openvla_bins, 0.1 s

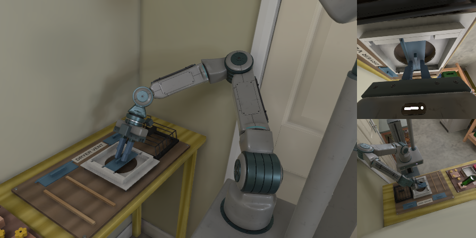R -202 132 974, -35 94 -1, 85 31 -43, 19. Camera 646, 8 -88 -48

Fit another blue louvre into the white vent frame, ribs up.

128 126 127 128 128 128 43
